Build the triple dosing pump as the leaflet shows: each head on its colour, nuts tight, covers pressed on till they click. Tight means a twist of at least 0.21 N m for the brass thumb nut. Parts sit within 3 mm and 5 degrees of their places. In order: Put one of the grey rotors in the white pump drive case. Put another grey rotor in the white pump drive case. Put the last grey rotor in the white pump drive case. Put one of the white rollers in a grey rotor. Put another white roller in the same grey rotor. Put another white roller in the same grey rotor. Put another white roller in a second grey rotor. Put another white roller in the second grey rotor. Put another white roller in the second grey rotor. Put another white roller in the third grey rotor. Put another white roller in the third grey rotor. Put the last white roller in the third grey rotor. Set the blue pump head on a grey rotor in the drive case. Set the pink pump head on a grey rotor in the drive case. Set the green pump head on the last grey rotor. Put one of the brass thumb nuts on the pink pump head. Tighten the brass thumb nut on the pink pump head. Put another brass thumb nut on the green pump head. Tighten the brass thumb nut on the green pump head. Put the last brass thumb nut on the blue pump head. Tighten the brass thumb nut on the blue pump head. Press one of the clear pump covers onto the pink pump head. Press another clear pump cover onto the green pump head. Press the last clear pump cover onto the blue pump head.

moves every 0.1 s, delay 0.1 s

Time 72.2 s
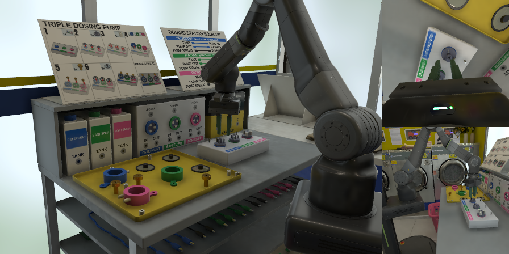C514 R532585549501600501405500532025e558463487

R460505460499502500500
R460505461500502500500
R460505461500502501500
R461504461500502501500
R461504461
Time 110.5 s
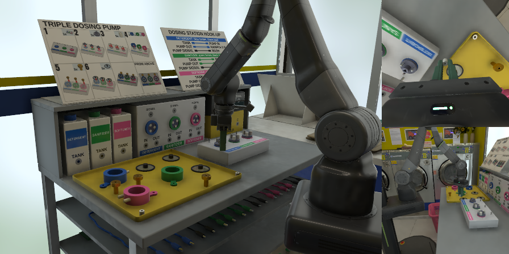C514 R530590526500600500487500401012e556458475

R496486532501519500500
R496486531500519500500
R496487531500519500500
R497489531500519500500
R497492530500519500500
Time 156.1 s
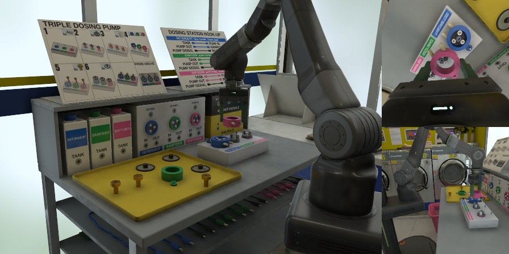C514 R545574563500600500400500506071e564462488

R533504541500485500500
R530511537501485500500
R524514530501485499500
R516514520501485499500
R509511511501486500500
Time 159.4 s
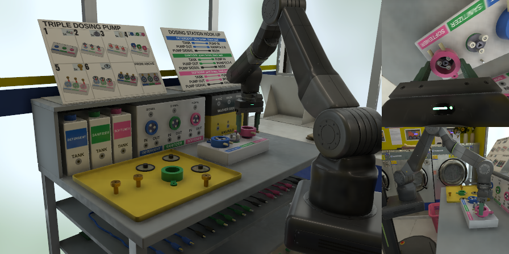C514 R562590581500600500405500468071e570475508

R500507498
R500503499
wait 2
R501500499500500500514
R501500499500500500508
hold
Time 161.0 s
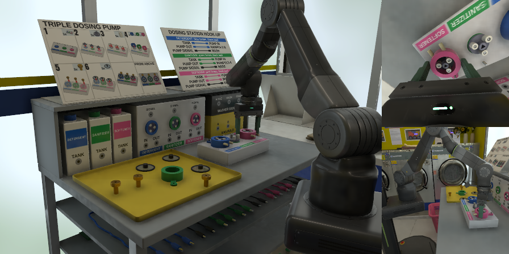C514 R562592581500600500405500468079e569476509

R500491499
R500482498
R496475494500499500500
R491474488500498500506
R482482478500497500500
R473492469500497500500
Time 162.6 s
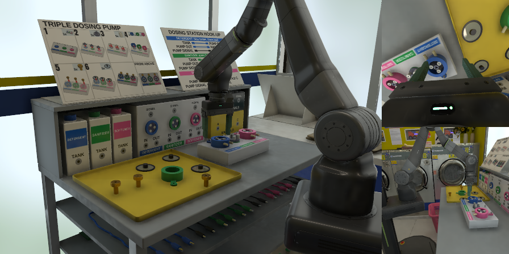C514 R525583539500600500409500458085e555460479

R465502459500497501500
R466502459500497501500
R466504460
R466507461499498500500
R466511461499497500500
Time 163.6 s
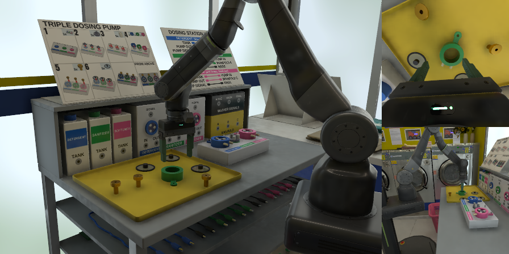C514 R490593500501600500414501449085e535464461

R497505496500499501500
hold
hold
hold
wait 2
R501500501
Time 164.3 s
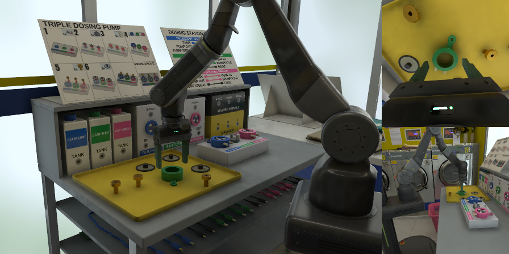C514 R487596498500600500415500447085e533465461

hold
hold
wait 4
R501507499500499500500
R501515499
R501518499
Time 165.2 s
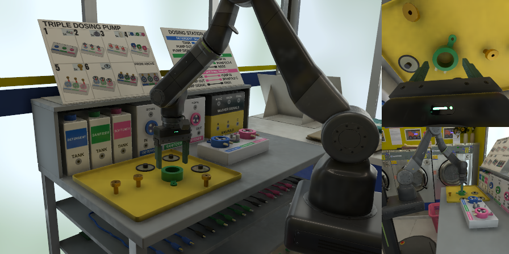C514 R487597498500600500415500447085e532466461

R501515500
R501508500
hold
hold
R501499499500500500473
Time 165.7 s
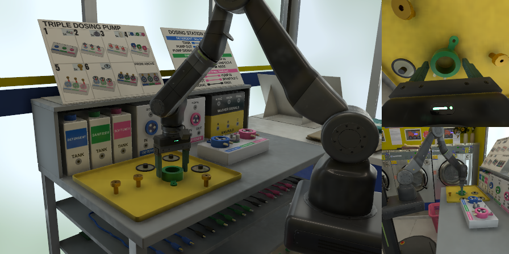C514 R487604498500600500416500446085e528469463

hold
hold
hold
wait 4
R501491500
R501481500500501500500
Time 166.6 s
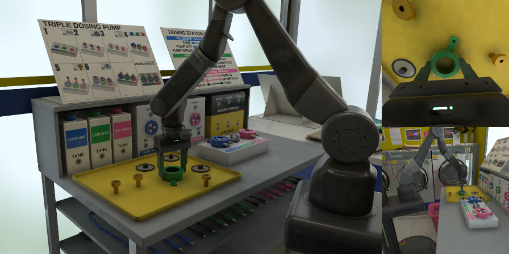C514 R487604498500600500416500446071e528469463

R503474502500506500500
R505473504500512500500
R508475507500516500500
R511479511500518500500
R514484515500518500500
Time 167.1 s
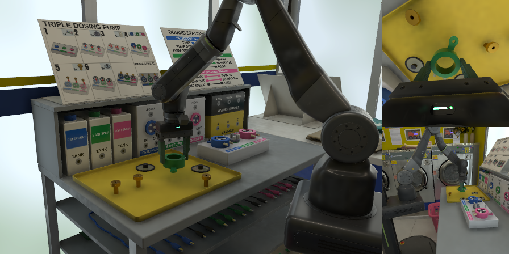C514 R490591500500600500407500463071e538462461

R517488517500519500500
R518492518500519500500
R519494518500519500500
R519495518500518500500
R519495518500518500500
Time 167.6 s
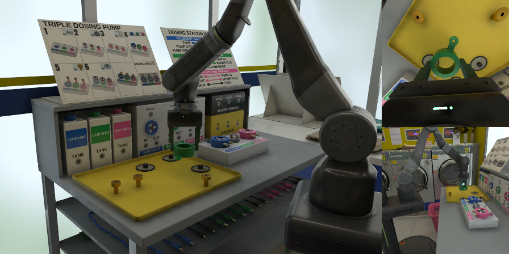C514 R498586509500600500400500494071e543460464

R518495519500519500500
R518495519501519500500
R519495519501519500500
R519495518500519500500
R518495518500519500500
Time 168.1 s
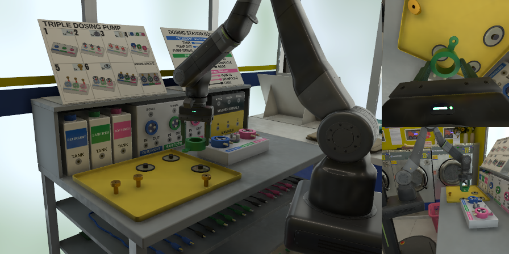C514 R508584520500600500405500532071e549459470

R518495518500518500500
R519495518500518500500
R519495518500519500500
R519495518501519499500
R518494519501519499500
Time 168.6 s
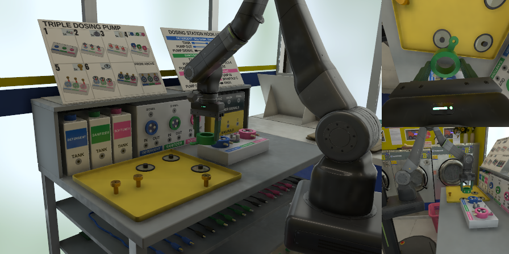C514 R518582530500600500422500563071e554458474

R518494518500518500500
R519495518500518500500
R519495518500519500500
R518495518501519500500
R518495518501519500500
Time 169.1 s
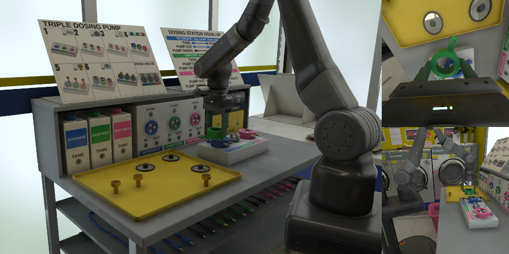C514 R527580540500600500445500584071e557459478

R519495518500519500500
R519495518500519500500
R519495518500518500500
R518496518500518500500
R518497518500519500500
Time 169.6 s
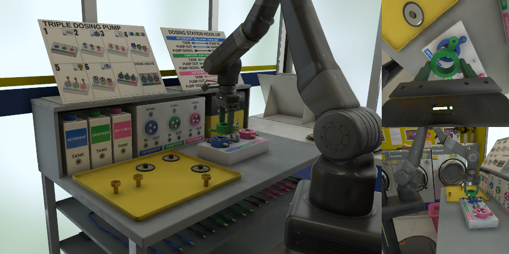C514 R537577550500600500477500597071e562459483

R519498518501519500500
R519499518501518500500
R518503517500518500500
R517507516500519499500
R513509512500519499500
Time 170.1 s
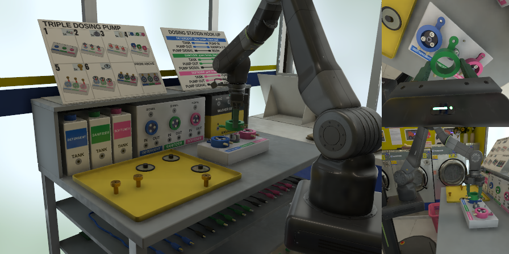C514 R546578560500600500512500599071e565462489

R509508508501517500500
R505504504501511500500
hold
hold
R500499498
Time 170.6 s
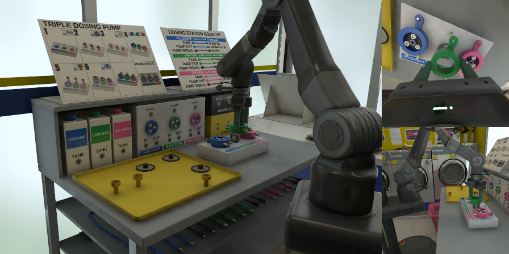C514 R550581565500600500535500594071e566464493

hold
hold
hold
R500499498
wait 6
R495501501
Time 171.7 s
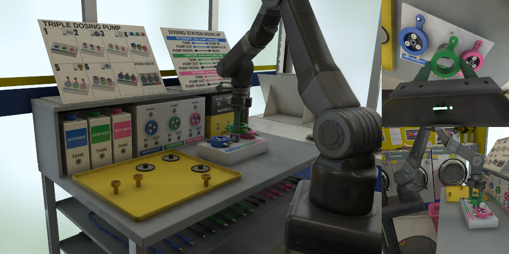C514 R550581564500600500535500594071e566464493

R491503503
R491504502
R495504500500500501500
R498506500
R500508499
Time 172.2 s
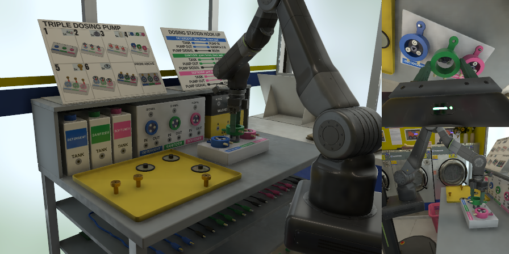C514 R547584565500600500535500594071e564466495

R500510499
R500510498
R501510499
R501509499
R501508499
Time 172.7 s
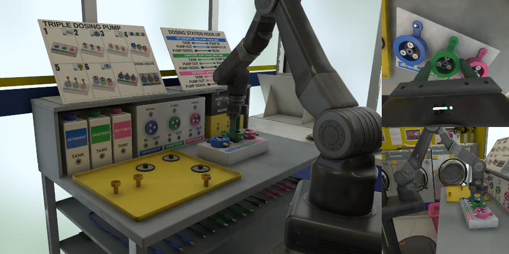C514 R547590566500600500535500594071e562469498

R500507498
R500504498
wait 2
R501500499500500500514
R501500499500500500508
hold
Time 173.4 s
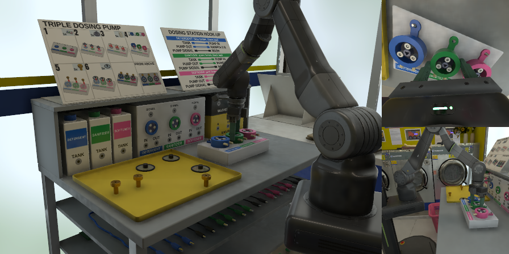C514 R547592565500600500535500594071e562470499

hold
hold
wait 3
R500490499
R499481498500499500500
R495475493500494500500
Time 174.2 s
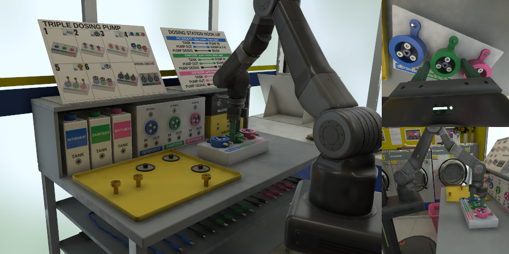C514 R547591566500600500535500594079e562469498

R489476487500489500462
R479485478500485500500
R471496469500483500500
R465503463500482500500
R463505460500482500500
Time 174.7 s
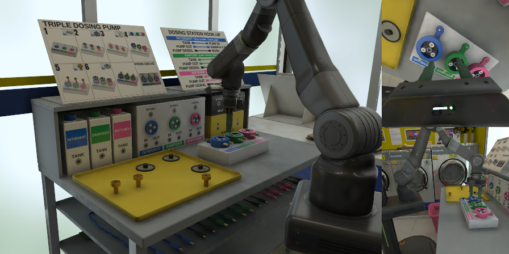C514 R536582555500600500512500599041e559463487

R462506460500482500500
R462506460500483500500
R462505460500483500500
R463505460499482501500
R463505460499482501500
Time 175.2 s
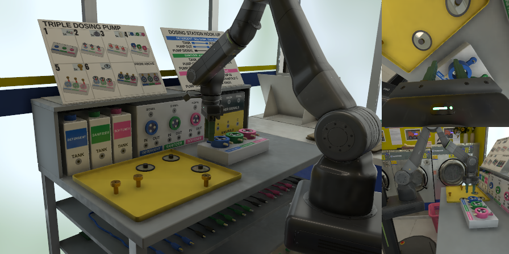C514 R516586534501600500479500598041e549462477

R463506460500483500500
R462505460500483500500
R462505460500482501500
R463505461500482501500
R463506460499483500500
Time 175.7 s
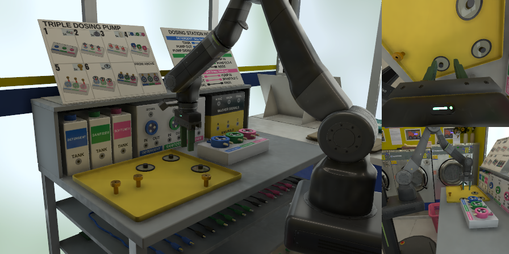C514 R497589515500600500451500587041e541463468

R463506460499483500500
R463506461500482501500
R462505461500482501500
R463505461499483500500
R466505465499483500500
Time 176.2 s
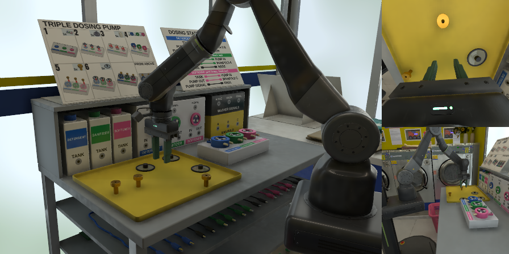C514 R475592492500600500423500564041e527468456

R472505470500482501500
R480503479500482501500
R488501486500484501500
R495500494499490500500
R499499498
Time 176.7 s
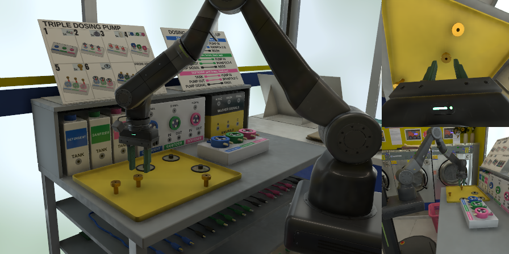C514 R463595481500600500408500540041e522471451

hold
hold
hold
hold
R502500501
hold
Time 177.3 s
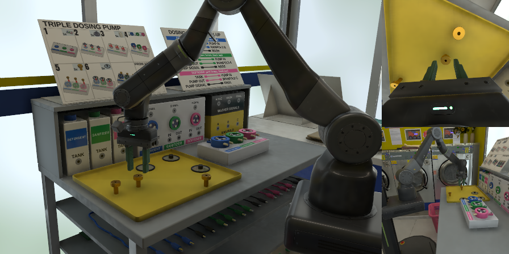C514 R463595480501600499407501537041e522471451

hold
R501499500
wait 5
R500506500501500501500
R500513500
R500514500
R501511500
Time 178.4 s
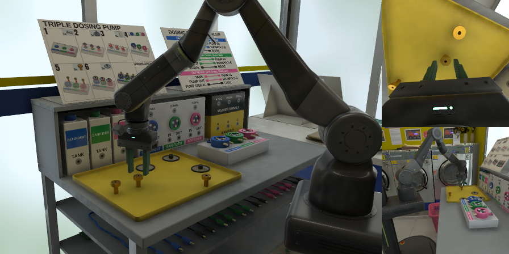C514 R463597481500600500407500537041e521473451

R501506500
hold
hold
R501499500500500500473
hold
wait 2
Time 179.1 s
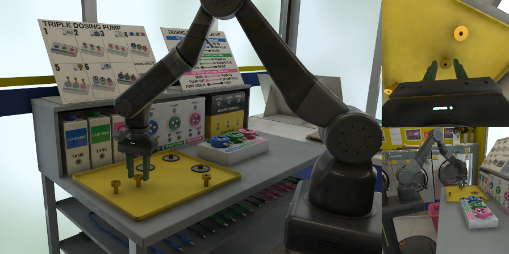C514 R463601481500600500407500537041e519474451

hold
hold
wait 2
R501490500
R502481501500499500500
R507473507500494500500
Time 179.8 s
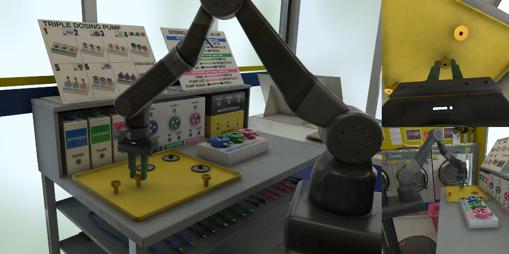C514 R463598481500600500407500537027e521472451

R513471515500488500500
R522477527500484500500
R530486536500483500500
R534491541500483500500
R534492542500482500500
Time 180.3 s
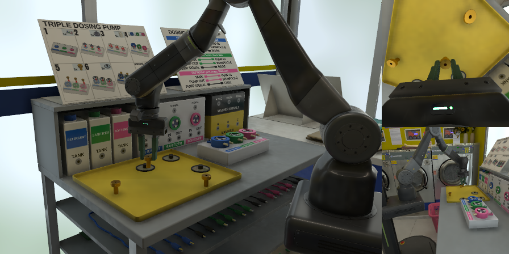C514 R473588493500600500401500513027e532465458

R535493541500482500500
R535493541500482500500
R535492542501482500500
R535493542501482499500
R535493541501482499500
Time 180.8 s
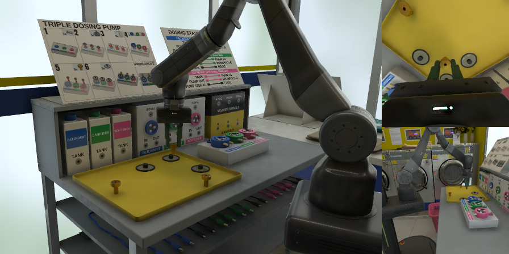C514 R491584516499600500402499479027e541463469

R535493541501482500500
R535493541500482500500
R535492541500482500500
R534492542501482500500
R534493541501482499500
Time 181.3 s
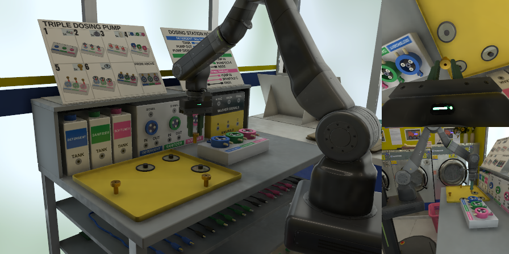C514 R508581536499600499413499451027e548462477

R534493541501482499500
R535493541500482500500
R535493541500482500500
R535493541501482500500
R534493540501482500500
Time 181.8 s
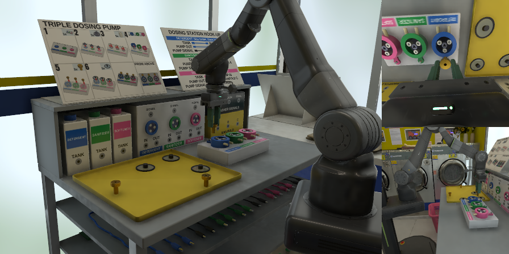C514 R526577559499600499434499425027e556465489

R534492540501482500500
R534492540500482499500
R534493540500482499500
R531496536501482500500
R526499530501482500500
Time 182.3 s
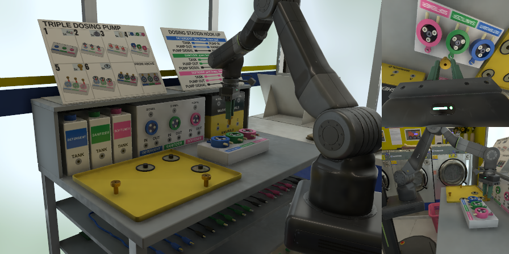C514 R546574583500600499465499406027e564473504

R518502520501482500500
R511505512500484500500
R505503505501490500500
hold
hold
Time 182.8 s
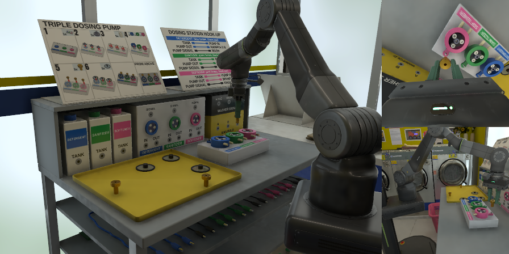C514 R553576592500600500491500400027e566477509

hold
hold
R500499498
R499499497
hold
hold
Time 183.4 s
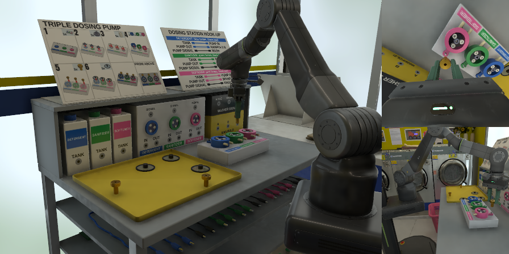C514 R553576591500600500490500400027e566476508

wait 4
R501505499
R500512499
R500516499
R500514498
R501512498
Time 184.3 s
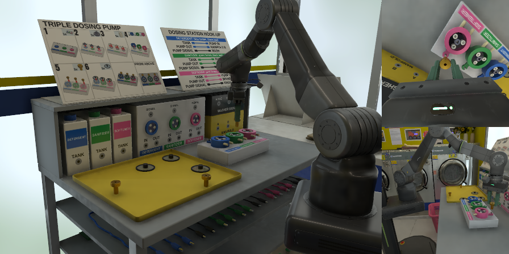C514 R553580591500600500490500400027e566478510

R500510498
R500507499
R500504499
R501502499
R501502499
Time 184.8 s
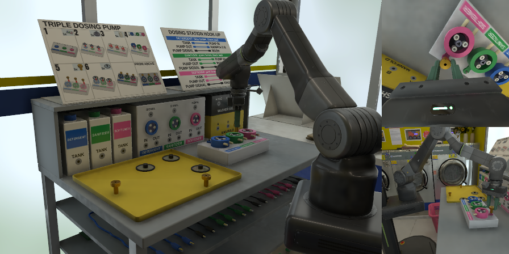C514 R553586591500600500490500400027e565480511

hold
hold
R501501499500522500500
R501501499500545500500
R501501499500554500500
